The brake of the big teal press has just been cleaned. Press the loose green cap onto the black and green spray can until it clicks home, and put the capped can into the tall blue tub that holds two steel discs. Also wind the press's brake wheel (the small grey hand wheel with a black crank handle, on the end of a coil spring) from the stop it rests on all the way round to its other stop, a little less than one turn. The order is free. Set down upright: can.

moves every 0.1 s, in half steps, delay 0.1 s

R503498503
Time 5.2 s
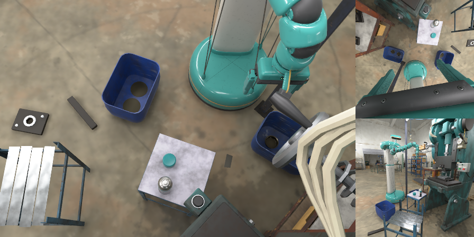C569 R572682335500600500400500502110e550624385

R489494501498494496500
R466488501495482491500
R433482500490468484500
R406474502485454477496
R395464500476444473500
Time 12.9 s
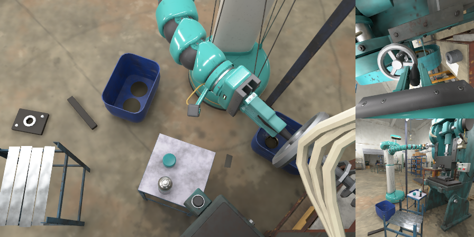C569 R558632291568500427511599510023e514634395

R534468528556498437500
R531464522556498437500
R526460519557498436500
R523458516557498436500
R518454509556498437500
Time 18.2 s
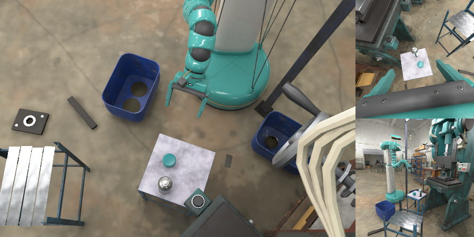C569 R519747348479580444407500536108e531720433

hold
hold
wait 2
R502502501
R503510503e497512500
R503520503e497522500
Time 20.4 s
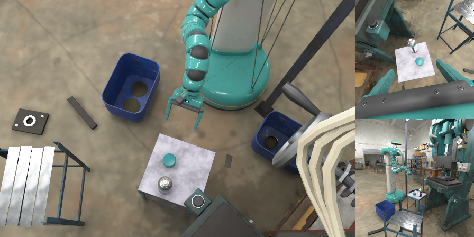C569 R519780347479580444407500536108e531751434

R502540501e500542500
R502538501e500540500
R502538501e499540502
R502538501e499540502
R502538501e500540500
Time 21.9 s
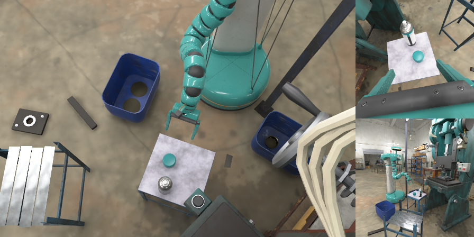C569 R519813347479580444407500536108e531784434

R502538501e498540499
R502538501e498540499
R502538501e498542499
R502542501e500544500
R502540501e500542500
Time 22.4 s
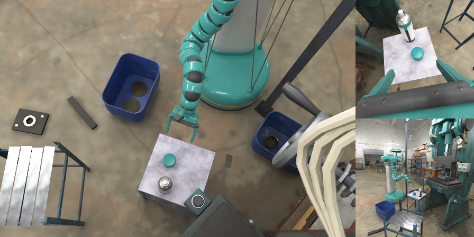C569 R519824348479580444407500536108e531795434

R502536501e498540499
R500532500e497538497
R500524500e498534496
R502516501e498522499
R502508501e500512500
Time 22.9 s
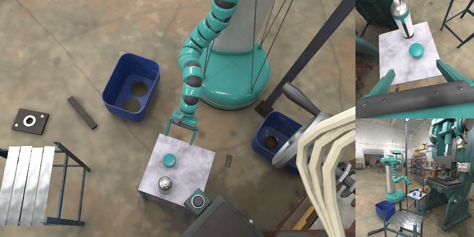C569 R519833347479580443407500536108e530805433

hold
hold
hold
R491518485496500502500
R480538464493500505496
R470558448491500505500
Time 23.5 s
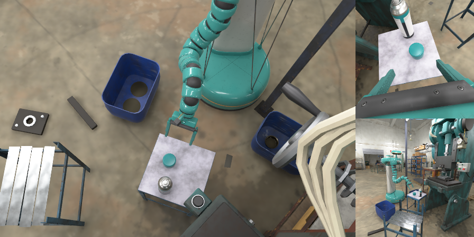C569 R518835346479579443407501536108e530807433

R466566440488500506491
R466566437488500506500
R470562442488500506490
R475556452
R483546461
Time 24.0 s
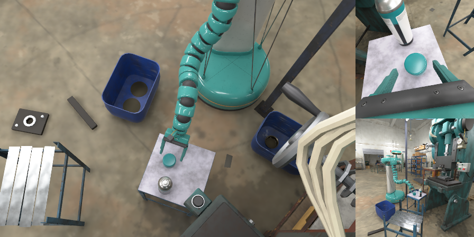C569 R510852330476573436407500536090e532813426

R491526472
R496514486
R500506497
R500504503499500502497
R500500503
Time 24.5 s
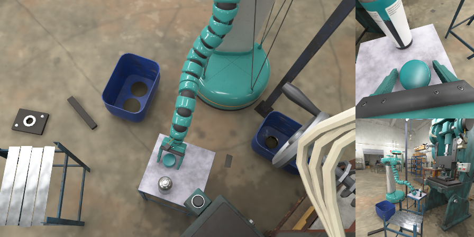C569 R507859323475572435407500536090e534814420

hold
R500498500500500500460
R502498501500500500460
R502498501500500500460
R500498503500500500490
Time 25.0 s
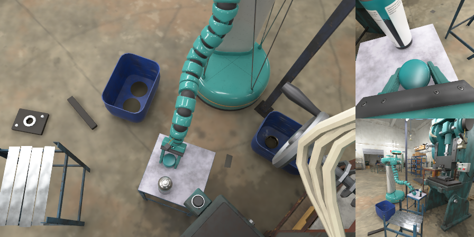C569 R507860323475572435406500535065e534815420

R499498502500500500490
R500498500500500500490
hold
R502498501
hold
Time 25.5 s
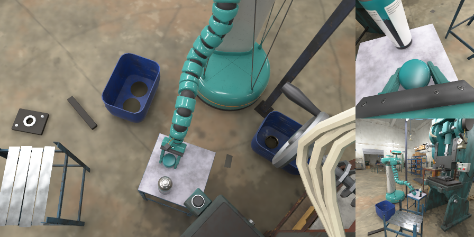C569 R507860324475572435406500535065e534815420

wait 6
R501498498
hold
hold
hold
R502476501
R502450501
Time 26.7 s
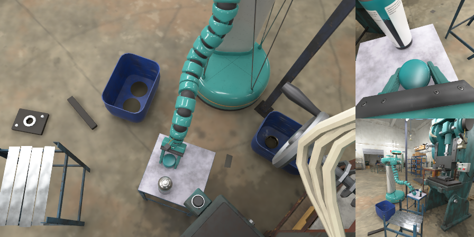C569 R507860323475572435406500535065e534815420

R502424501
R501404498500500500500
R500398500
R500394497
R498396496
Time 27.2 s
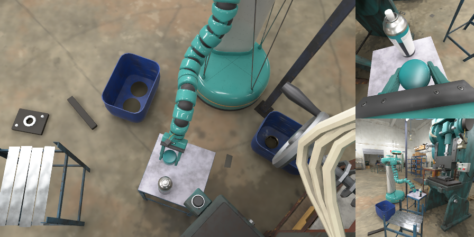C569 R507841324475572435407500536065e530807419

R502394491
R498402478
R494412457
R491436431
R487464415499498502500
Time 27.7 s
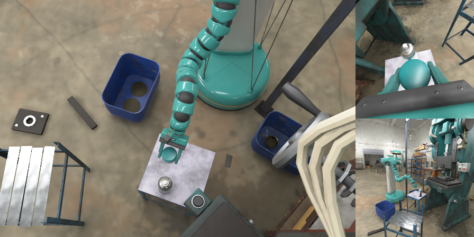C569 R506816319475572435406500535065e527793410

R484484405
R486498409499500502500
R494506431499500502500
R497512459
R498514480
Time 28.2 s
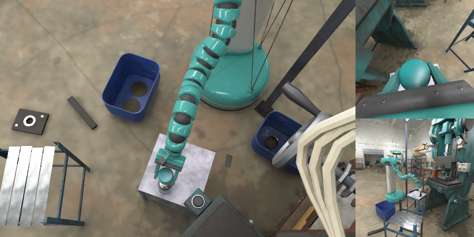C569 R502814296477573436406500534065e533782389

R499512494
hold
R503500503
hold
hold
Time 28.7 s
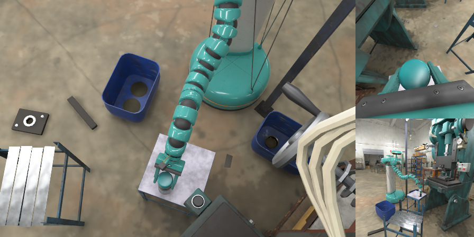C569 R502817294476572435406500534065e534782387

hold
R500508497
R501520493
R502528494
R501532498
R500526500
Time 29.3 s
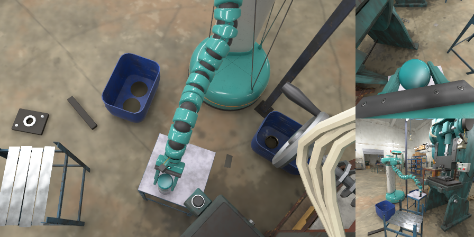C569 R502821292476572435406500534065e535783386

R500518503
R502514504
R500512503
R500510500
R500508500
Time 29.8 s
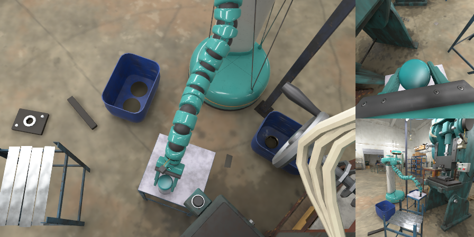C569 R502827292476572435406500534065e536785387

R502510501
R502514501
hold
hold
R500512500
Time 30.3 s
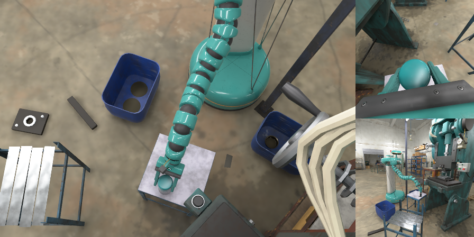C569 R502827292476572435406500534065e536786387

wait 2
R500490500500500500500
R500468500
R499436504
R497418516498502499500
R491430547498506496500
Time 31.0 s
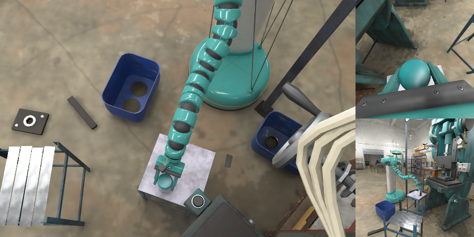C569 R502819293476572435406500535065e535783387

R483456579499510492500
R477478599502514488500
R476492609503516487500
R476494609503516487500e457528576
R476498609503516487500
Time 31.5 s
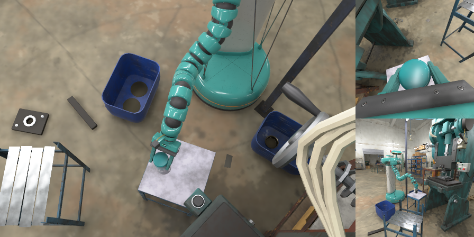C569 R497812316475575439411507545065e525786402

R476496609503516487500
R477500612503516487500
R475498611503516487500
R475502611503516487500e459506585
R478510610504518485500e451496596
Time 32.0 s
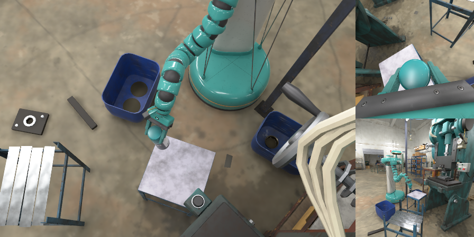C569 R491811345475580445420516558065e516792423

R481520610504520485500e450492604
R485530608504522483500e457494607
R486542607504522483500e465492610
R488552601504522483500e472488608
R491562598505522481500e481488603
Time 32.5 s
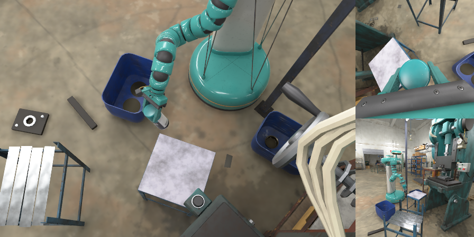C569 R486819373477584451435524572065e505791450

R494568593506522479500e497504590
R494570590505524481500e511524576
R497572587505524481500e519534569
R496570584505522481500
R495550563504516485500
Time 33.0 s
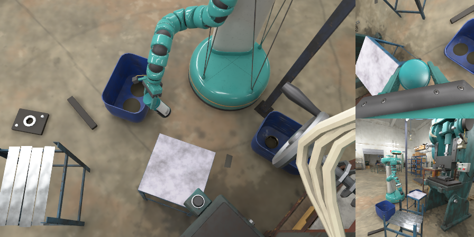C569 R484839397482590460457530585065e505794473

R499530540503510493500
R501512518503506497500
R501502508
hold
hold
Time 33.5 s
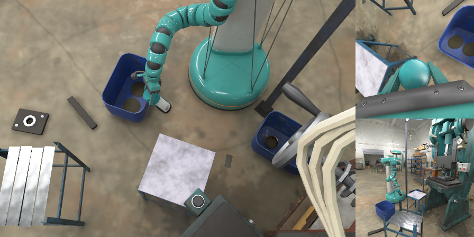C569 R483845404484591463464530589065e508798480

hold
R503500500500500497500
R503512500e497514500
R502526501e497530500
R500540500e499542502
R500550500e502548501
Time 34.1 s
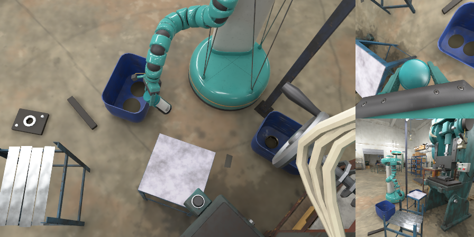C569 R483850404485592463465530589065e508801480

R502546501e502546501
R502538501e500542503
R500536500e499540502
R500536500e499540502
R503536500e500540500
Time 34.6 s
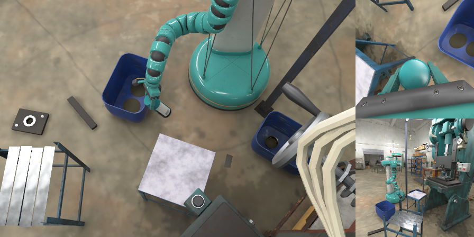C569 R483862404485592463465530589065e508813480

R503536500e500540500
R502534501e499538502
R502524501e496534502
Re497522500
R500498500
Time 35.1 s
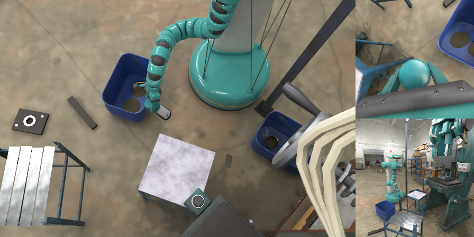C569 R483871404485592463465530589065e508823480

hold
hold
hold
hold
R487498516498494506500
R471498533498488512500
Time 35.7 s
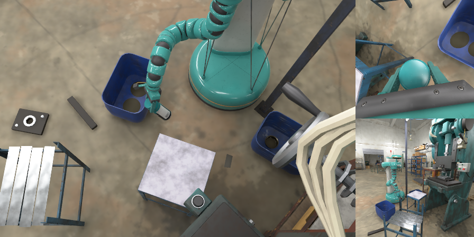C569 R483871404485592463465530589065e508824480

R453500552498482519500e511506553
R440500565496478525500e521520560
R435500571496476527500e524520566
R434500573496476527500e522518562
R434502573499476527500e520514558
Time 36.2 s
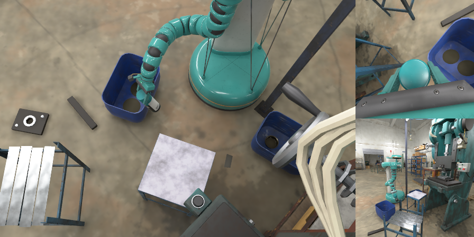C569 R470871417475586457445524580065e512826494

R434500573497476529500e517512555
R435502574497476529500e516522547
R435504571496476527500e513524541
R440522565498476524500
R447544560500480523500
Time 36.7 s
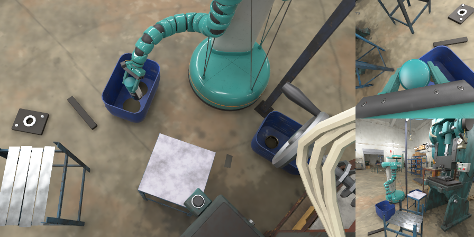C569 R452872436465577447424510564065e516831507

R465568544500488516500
R481582523500494510500
R497590507
R502594504
R503592500
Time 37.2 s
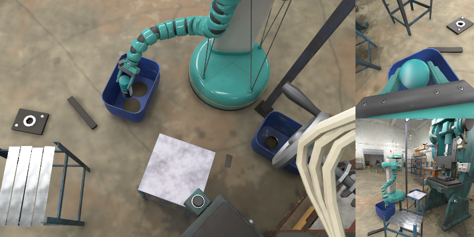C569 R443891445461571441417500555065e518842508

R503594500
R501592498
R504592498
R504594501
R504592501
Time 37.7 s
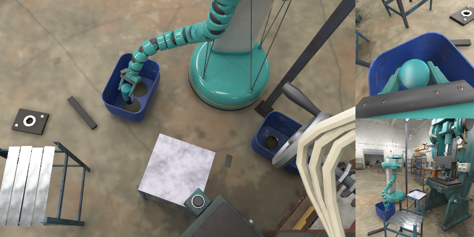C569 R443916445461571441417500555065e519854499

R501576498
R506560499
R504540498
R504528498
R503516497
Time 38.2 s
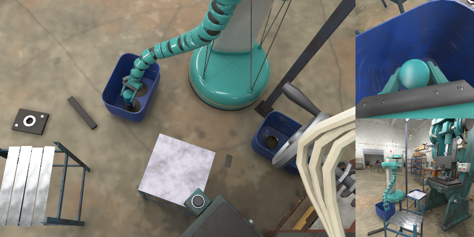C569 R443935446461571442417500556065e516860490

R504512498
R503506500
hold
hold
R500504500500500500525
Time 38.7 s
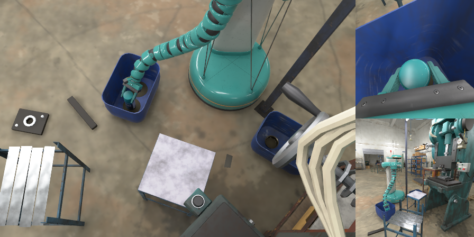C569 R443937445461572442417500556065e515860489

R500500497
hold
R500500497499500502500
R500498500
R499494502
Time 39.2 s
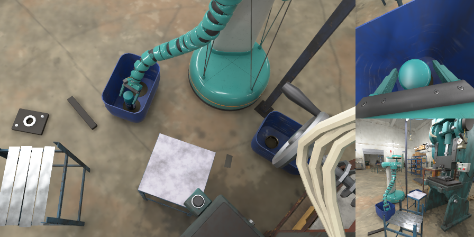C569 R443938445461572442417500556090e515861488

R502482504
R505466507
R512448514
R515432520501500498500
R522420530504500495500
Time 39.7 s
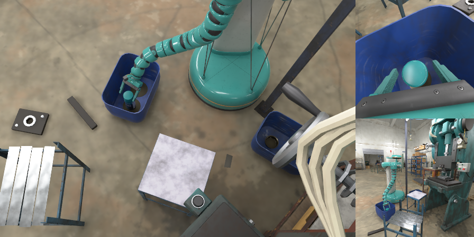C569 R444929447461572443417499556090e518859493

R528414538508498493500
R530410542508498493500
R533412545509500492500
R532414546509500492500
R530418545509498492500e506434553
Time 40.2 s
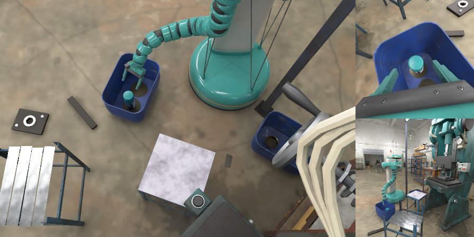C569 R452906458465579450417499556090e525846510

R525436533506498492500e503446538
R516454521502498494500e504472521
R508478512501500496500e502494507
R502490504
R500496500
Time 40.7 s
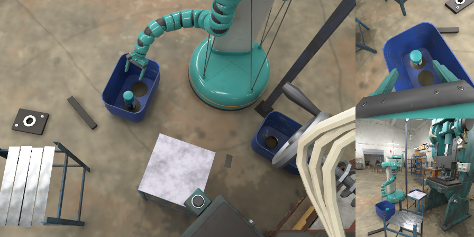C569 R457894464469583454417500556090e527836519

hold
hold
hold
hold
hold
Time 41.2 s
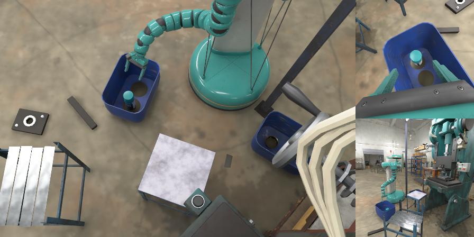C569 R456894464469583453417500556090e527836519

hold
hold
hold
hold
hold
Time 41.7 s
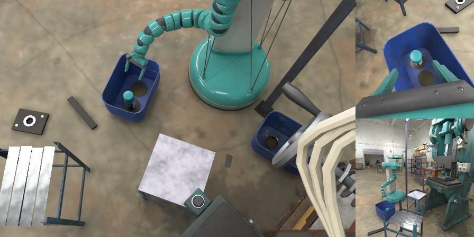C569 R457894464469583453417500556090e527836519

done
